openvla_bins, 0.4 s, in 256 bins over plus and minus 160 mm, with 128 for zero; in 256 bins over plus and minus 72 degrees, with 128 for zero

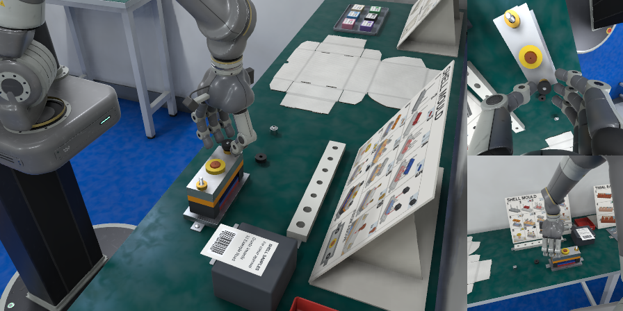R -13 -33 947, 0 75 66, -64 -51 57, 32, tips 0 -29 175, 30 26 178, 0 27 178, -30 26 178. Camera 670, -5 -79 -61

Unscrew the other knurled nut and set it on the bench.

128 128 128 127 117 120 54 128 128 128 128 128 128 128 128 128 128 128 128
